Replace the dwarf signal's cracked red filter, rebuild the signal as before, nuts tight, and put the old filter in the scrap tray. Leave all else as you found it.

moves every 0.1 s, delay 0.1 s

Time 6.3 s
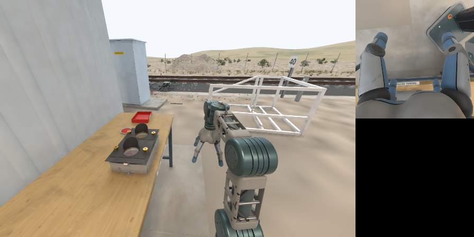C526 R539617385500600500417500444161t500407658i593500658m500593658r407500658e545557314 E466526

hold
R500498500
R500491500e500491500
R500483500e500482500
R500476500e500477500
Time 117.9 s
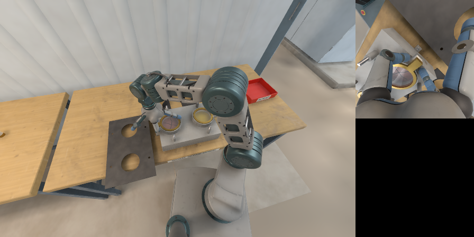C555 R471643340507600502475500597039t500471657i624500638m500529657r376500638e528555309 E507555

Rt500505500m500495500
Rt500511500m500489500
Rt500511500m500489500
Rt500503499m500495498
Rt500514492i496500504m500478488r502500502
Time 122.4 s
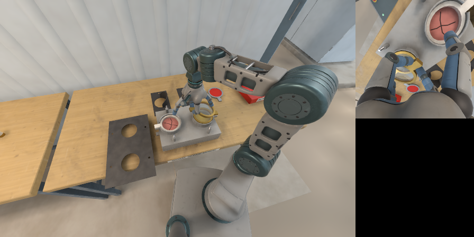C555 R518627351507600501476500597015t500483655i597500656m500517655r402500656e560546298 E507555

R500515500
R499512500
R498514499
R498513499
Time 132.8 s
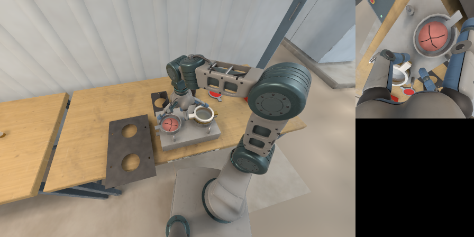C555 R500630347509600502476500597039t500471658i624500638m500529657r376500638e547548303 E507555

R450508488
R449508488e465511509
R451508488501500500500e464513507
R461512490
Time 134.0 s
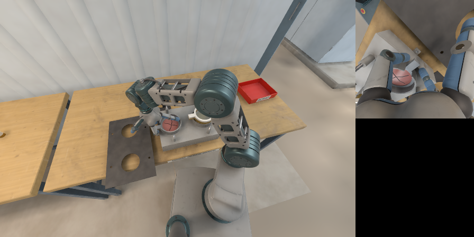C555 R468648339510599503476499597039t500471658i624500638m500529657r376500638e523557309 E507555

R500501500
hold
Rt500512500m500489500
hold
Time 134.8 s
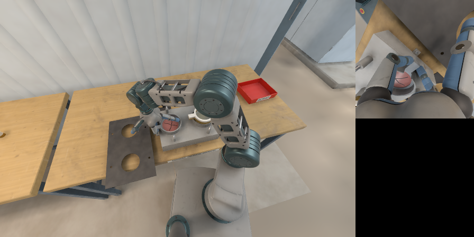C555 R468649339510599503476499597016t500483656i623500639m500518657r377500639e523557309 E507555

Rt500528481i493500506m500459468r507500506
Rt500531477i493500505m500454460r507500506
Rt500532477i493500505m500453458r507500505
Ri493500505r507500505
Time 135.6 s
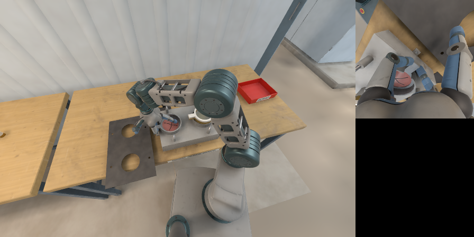C555 R469648339510599503476499597015t500484655i606500652m500518656r393500652e523557309 E507555

R500489500i496500502r501500500
R500489500i495500502r502500501
R500489500i495500502r503500501
R501488500i495500502r504500502
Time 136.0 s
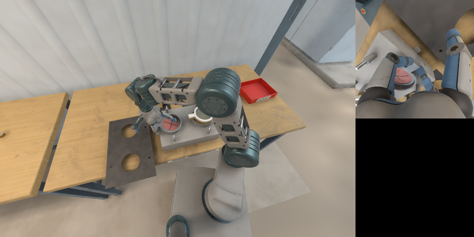C555 R469644339510599503476499597015t500484655i601500654m500518656r396500653e524556309 E507555

R501485500
R500484500500500499500r504500502
R500484500
R500483500
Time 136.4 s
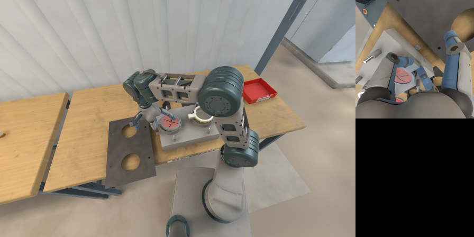C555 R469637339510599503475500597015t500484655i598500655m500518656r401500655e525554308 E507555

R501481500
R501484500
R500492500
hold
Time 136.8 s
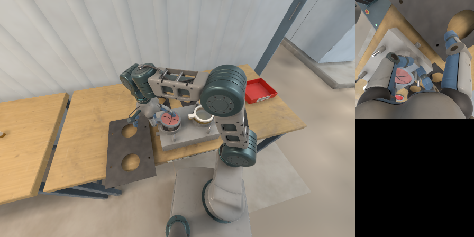C555 R469631339510599503475500597015t500484655i598500655m500518656r402500656e526553307 E507555

hold
hold
hold
R500500497 B502500500
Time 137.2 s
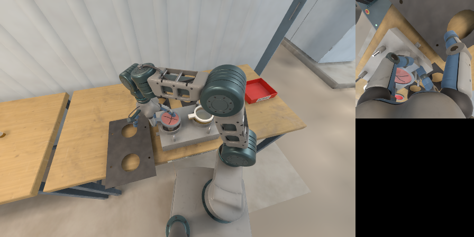C555 R469631339510599503476500597015t500484655i598500655m500518656r402500656e526553307 E507555

R499499494 B505500500
R499499491t500531478m500452456r501500500 B509500500
R499500489 B511500500
R499500489 B512500500
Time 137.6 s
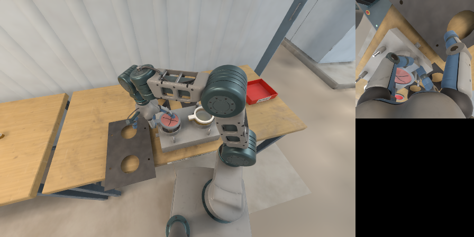C555 R468631336510599503476499597015t500484655i598500655m500518656r402500656e526552306 E507555

R499500489 B511500500
R499499491 B510500500
R499499494 B506500500
hold
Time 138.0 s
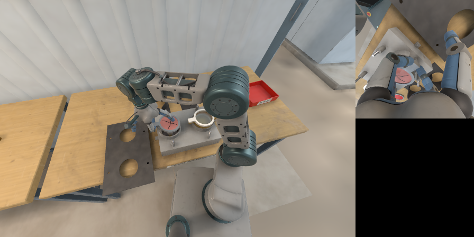C555 R468631332510599503476499597015t500484655i598500655m500518656r403500656e527552304 E507555

hold
hold
hold
R502483501500500501500
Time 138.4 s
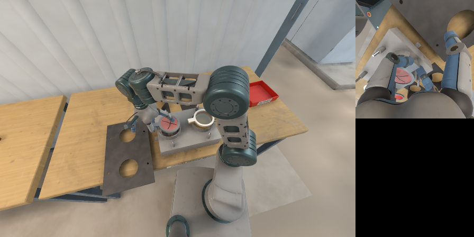C555 R468631332510599503475500597015t500484655i598500655m500518656r403500656e527552305 E507555

R506467502499500502500
R516464507499500503500
R526471513499500503500
R537478518499499503500
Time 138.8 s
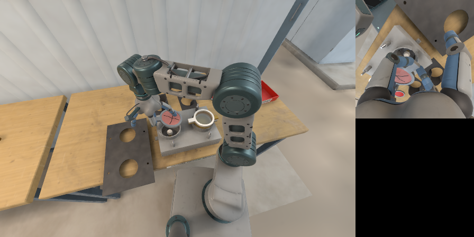C555 R474618335506600502475500597015t500484655i598500655m500518656r403500656e535549304 E507555

R545485522499499503500
R550491524499499502500m500452455
R551495525
R550498524
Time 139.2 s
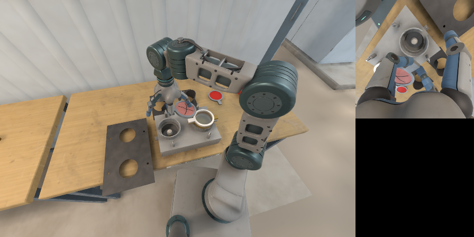C555 R494613345502600501474500597015t500484655i598500655m500518656r403500656e550547301 E507555

R550500524
R550501525500499500500
R550502525
R549503525500499499500
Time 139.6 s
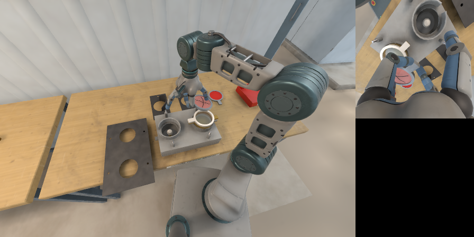C555 R515614355501600500473500596015t500484655i598500655m500518656r403500656e560546299 E507555

R549505525
R549507525501500498500
R549509524501499498500
R549510524501499498500t500530479m500452454
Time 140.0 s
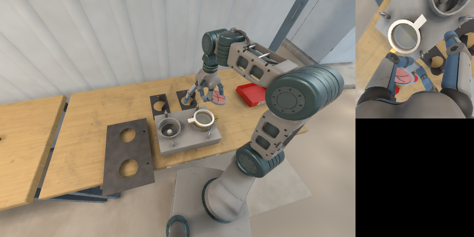C555 R536616366503600500472500596015t500484655i598500655m500518656r403500656e564547300 E507555

R549510524
R549510524501500498500
R549510525501499498500
R548510525501499498500e511509518
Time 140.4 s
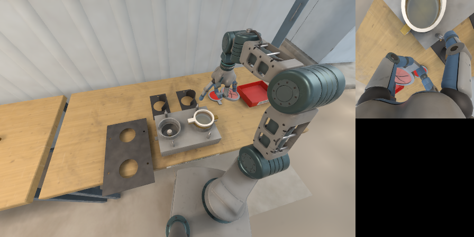C555 R558621377504600501470500596015t500484656i598500655m500517656r403500656e568549306 E507555

R548510525
R549509524501500498500
R549509525501499498500
R548510525501499498500
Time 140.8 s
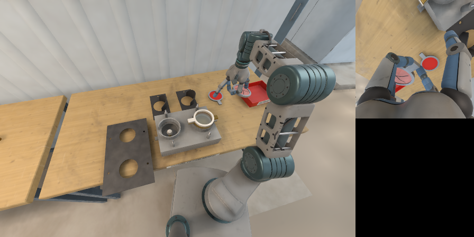C555 R579625387506600501469501595015t500484656i598500655m500517656r403500656e574553315 E507555

R549510525501499498500
R548510525
R548510525501500498500
R548509525502500497500
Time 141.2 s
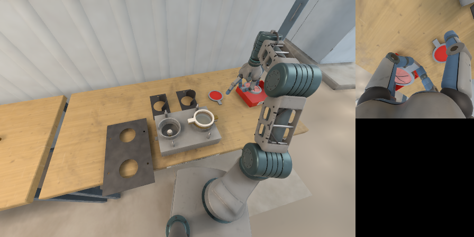C555 R600629397507600501468501595015t500484656i598500655m500517656r403500656e580561327 E507555

R546509524502499497500
R534508519
R522506513
R515504510
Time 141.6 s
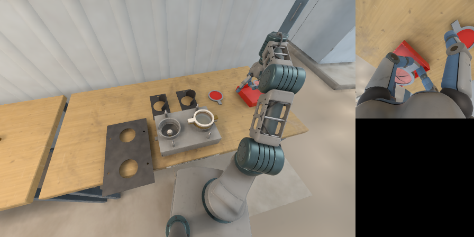C555 R615633405508600503467500595015t500484656i598500655m500517656r403500656e583569337 E507555

R514503510
R515505509e490516523
R514511508500500498500e492518518
R513518507e500517510
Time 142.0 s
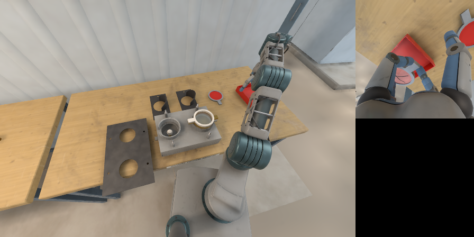C555 R621635408508600503468500595015t500484656i598500655m500517656r403500656e582574344 E507555

R511523505e509505499
R506524503e510497492
R501516501
R499506502
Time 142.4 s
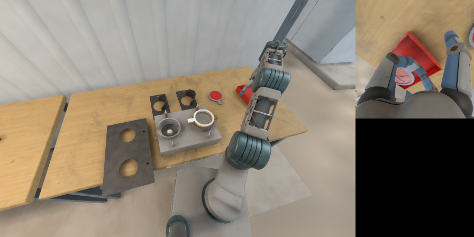C555 R625645410510599502468501595015t500484656i598500655m500517656r403500656e585578346 E507555

R499500501501499500500
R500499500
hold
R500500501
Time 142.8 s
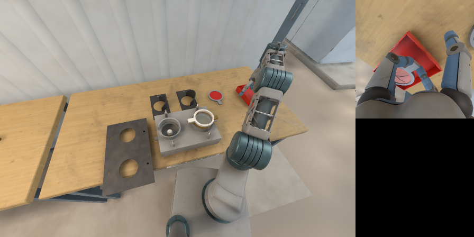C555 R625645410510599503467500594015t500484656i598500655m500517656r403500656e585577345 E507555

R499509502500502500500
R498521503500503499500
R498528503500502499500t500530480m500452453
R499529502
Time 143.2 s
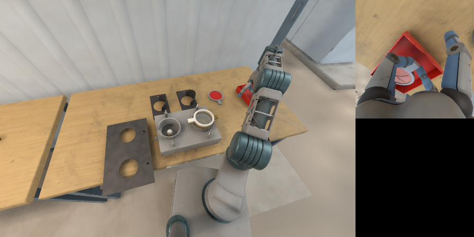C555 R624653411510599503469501595015t500484656i598500655m500517656r403500656e585579346 E507555

R500526500
R500522500
R499517500
R500511500
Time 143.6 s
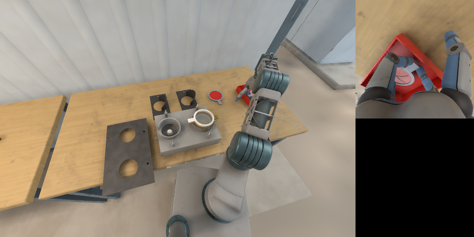C555 R624662411510599503470501595015t500484656i598500655m500517656r403500656e586581347 E507555

R500505500501500500500
Rt500526483m500457462
Rt500512494m500479487
Rt500499500m500501500
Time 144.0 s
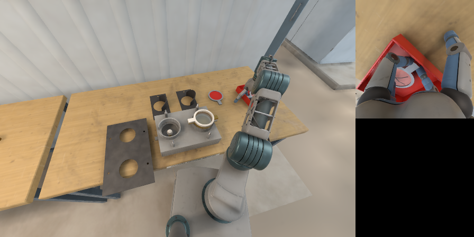C555 R624664411510599503470500595015t500484656i598500655m500517656r403500656e587581347 E507555

Rt500497500m500503500
Rt500496500m500504500
Rt500490500i511500494m500509500r489500494
Rt500490501i518500490m500509501r485500492
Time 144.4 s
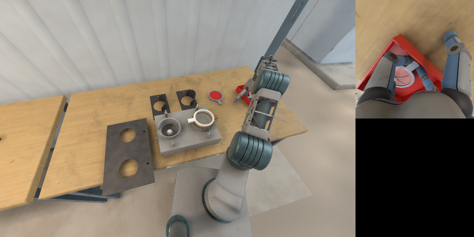C555 R624664411510599503470500595026t500478656i599500655m500522656r401500655e587581347 E507555

Rt500493501r481500488
Ri513500491r484500489
Ri511500491r488500491
Ri509500493r492500494
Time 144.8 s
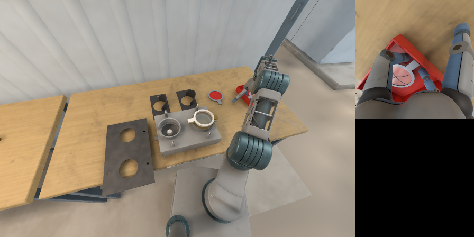C555 R624664411510599503470500595039t500471657i616500645m500529657r383500644e587581347 E507555

Ri506500495r495500496
hold
R500499500i501500499
R500486500
R499471500500499500500t500496500m500504500
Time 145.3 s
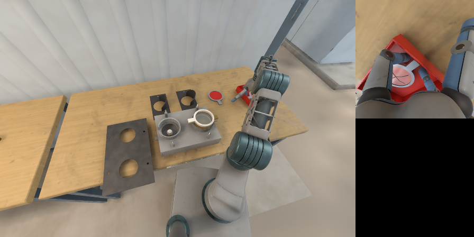C555 R624663411510599503470500595039t500471657i624500638m500529657r376500638e586581346 E507555

R492466500499494501500t500484500m500516500
R483472501499487501500t500473500m500527500
R470483503499476501500t500465500m500535500
R458491504499467502500t500470500m500532500
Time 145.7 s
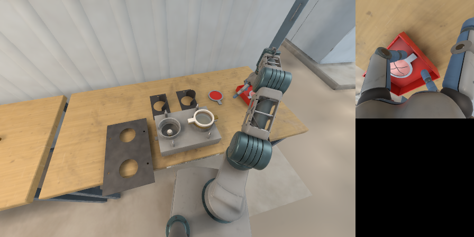C555 R619651412509600504457500590077t500451658i624500638m500547658r376500638e583574344 E507555

R451497504498462503500
R448500505497460502500
R447502505497459502500
R447502505497459502500
